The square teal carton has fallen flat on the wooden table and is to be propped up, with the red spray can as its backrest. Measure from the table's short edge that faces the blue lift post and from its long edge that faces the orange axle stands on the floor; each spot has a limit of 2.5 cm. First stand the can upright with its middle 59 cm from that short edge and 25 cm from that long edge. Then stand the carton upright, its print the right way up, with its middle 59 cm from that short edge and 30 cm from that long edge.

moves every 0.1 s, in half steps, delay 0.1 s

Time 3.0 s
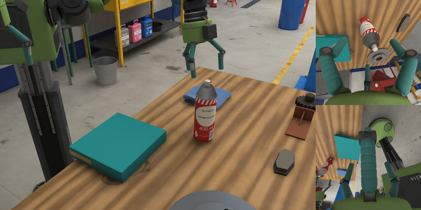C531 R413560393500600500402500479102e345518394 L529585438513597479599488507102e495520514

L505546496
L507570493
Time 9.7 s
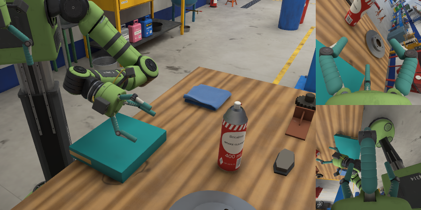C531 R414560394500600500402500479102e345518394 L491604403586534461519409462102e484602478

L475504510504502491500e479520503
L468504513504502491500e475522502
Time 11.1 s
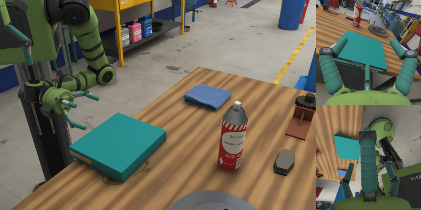C531 R413560394500600500402500479102e345518394 L442616433587505451467432435102e439617512

L479596539528512475500e483478544
L489578528521508483500e487486527
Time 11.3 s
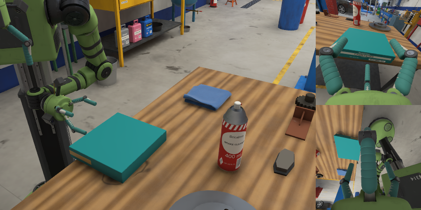C531 R413560394500600500402500479102e345518394 L439624437585502448458442430102e436614518

L494548517512506489500e491492513
L497524508
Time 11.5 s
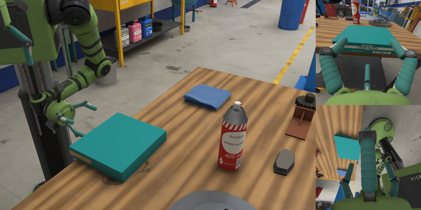C531 R414560393500600500402500479102e345518394 L438631440584500446454448428102e435613521

hold
hold
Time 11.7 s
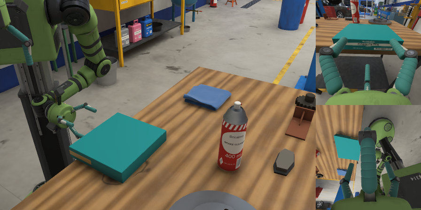C531 R413560394500600500402500479102e345518394 L438632440583499445452450428102e435613522

hold
hold
L517500489
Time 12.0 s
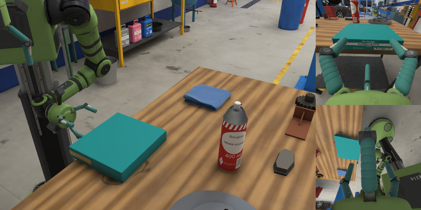C531 R414560393500600500402500479102e345518394 L438633440583500445452450428102e435613522

L530502479
L543502471
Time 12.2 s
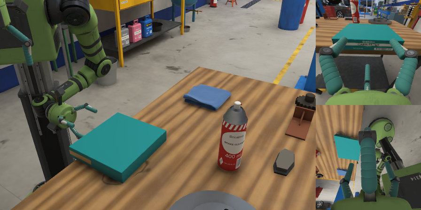C531 R413560394500600500402500479102e345518394 L439633440583500445452450428102e435613522

L546502470
L542500472
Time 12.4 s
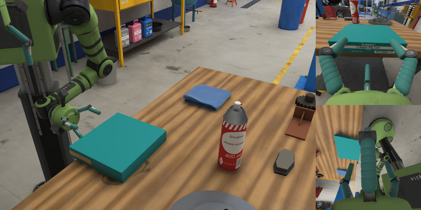C531 R414560393500600500402500479102e345518394 L443633437583500445452450428102e437613521

L534500477
L521500485
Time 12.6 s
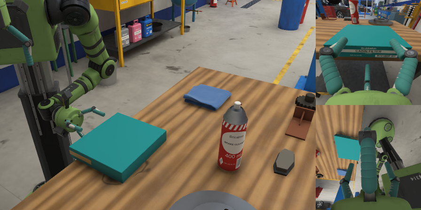C531 R414560393500600500402500479102e345518394 L447633435583500445452450428102e439613520

hold
hold
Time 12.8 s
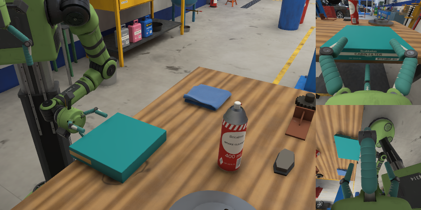C531 R414560393500600500402500479102e345518394 L448633433583500445452450428102e440614519

L500500500500500500460
L500500500500498500460
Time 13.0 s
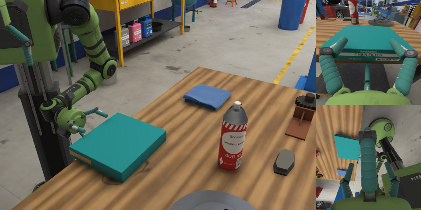C531 R414560393500600500402500479102e345518394 L449633433583500445452450428102e441614519

L500500500500498500460
L500500500500500500460
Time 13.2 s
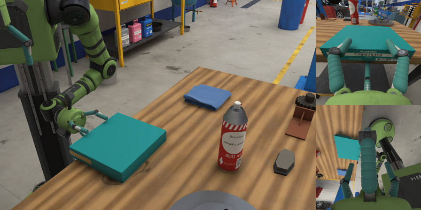C531 R413560393500600500402500479102e345518394 L449633433584500445453450428075e441614519

L500500500500500500460
L500500500500500500490
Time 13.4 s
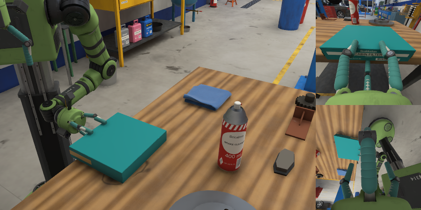C531 R413560393500600500402500479102e345518394 L449633433584500445453450427057e440614519

L500498500500500500490
L500498500500500500490
hold
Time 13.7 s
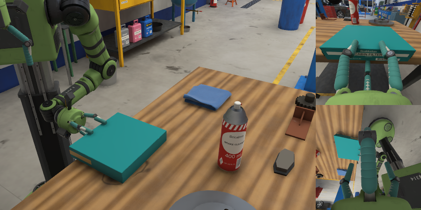C531 R414560393500600500402500479102e345518394 L449633433584500445453450427057e440614519

hold
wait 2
Le513502492
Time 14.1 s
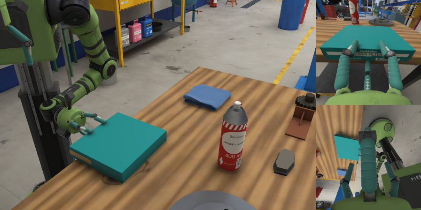C531 R414560393500600500402500479102e345518394 L449633433584500445453450427057e440614519

Le531506478
L500500500e547510464
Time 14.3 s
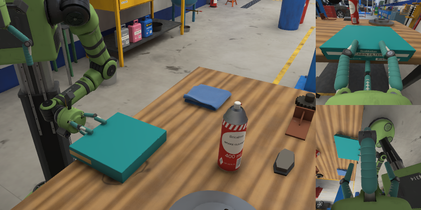C531 R413560393500600500402500479102e345518394 L449633433584500445453450427057e441614519

Le553510456
L502494497501500503500e547506461
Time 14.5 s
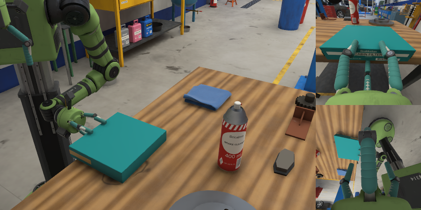C531 R414560394500600500402500479102e345518394 L449633433584500445453450427057e444615516

L508472491505502508500e524498492
L518452476508504513500e502492518
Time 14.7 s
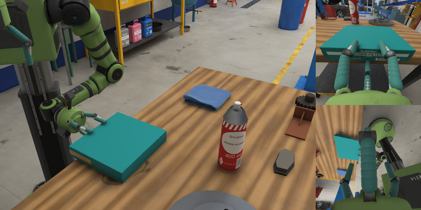C531 R414560393500600500402500479102e345518394 L449632433584501445453450427057e449615512

L539440451510506514500e503492517
L560436422507510512500
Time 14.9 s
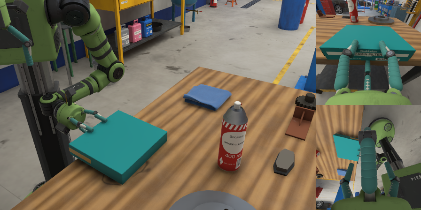C531 R413560394500600500402500479102e345519394 L450629431583508445455450426057e449615514

L573444402507512512500
L578450396508514513500
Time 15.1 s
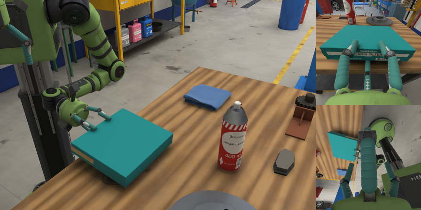C531 R413560394500600500402500479102e345518394 L455623425581512443455450426057e450614514

L577452393508514513500
L576452394512512515500
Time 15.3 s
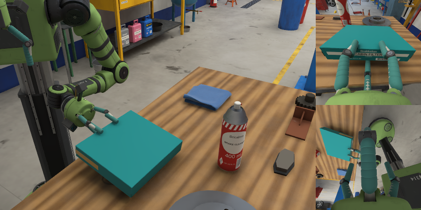C531 R414560393500600500402500479102e345518394 L462620415578517440454451426057e454615509

L577450397514510519500e554502411
L579446401519508522500
